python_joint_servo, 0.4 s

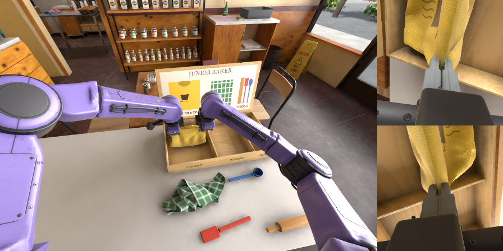R joints 69 23 115 84 -89 -107 -13, 614 -65 137, 32 9 -94, 93 16 33, 5. L joints 125 10 42 89 -54 -56 -1, 591 68 137, 33 2 -94, -93 -17 -33, 6. Torso joints 697. Base. Head 0 46. Camera 131 -1 654, 70 0 -72, 0 -100 0
right.servo_j([1.206, 0.396, 2.011, 1.463, -1.557, -1.873, -0.229])
right.gripper.move(0.005)
left.servo_j([2.174, 0.171, 0.728, 1.551, -0.937, -0.980, -0.019])
left.gripper.move(0.006)
torso.move(0.697)
base.move(0.000, 0.000, 0.000)
head.move(-0.001, 0.799)

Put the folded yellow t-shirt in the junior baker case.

right.servo_j([1.162, 0.446, 1.980, 1.544, -1.523, -1.888, -0.184])
right.gripper.move(0.000)
left.servo_j([2.157, 0.171, 0.716, 1.621, -0.948, -0.939, 0.016])
left.gripper.move(0.000)
